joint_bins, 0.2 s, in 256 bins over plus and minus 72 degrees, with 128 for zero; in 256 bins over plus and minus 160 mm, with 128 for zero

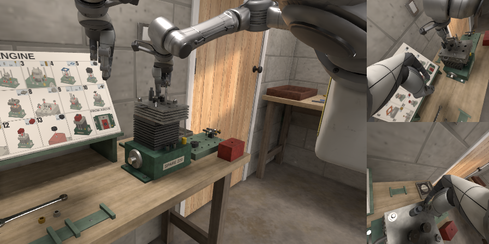R joints 97 36 -96 100 70 -92 132, 696 -70 257, 0 1 -100, 68 -73 -1, 0, tips 17 39 135, 18 63 135, 7 47 70, -11 45 61. L joints 109 79 -106 129 78 -39 45, 595 196 352, 0 0 -100, -81 58 0, 11, tips 15 -31 134, 16 -70 136, 7 -47 80, -11 -44 71. Torso joints 691. Base. Camera 42 512 422, 64 -71 -29, -73 -68 6

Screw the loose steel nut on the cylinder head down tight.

129 131 126 133 124 135 122 0 127 123 129 127 132 129 128 128 130 128 127 130 128 128 128 128 128 128 128 27 128 128 128 128 128 128 128 128 128 128 128 128 128 128 128 128
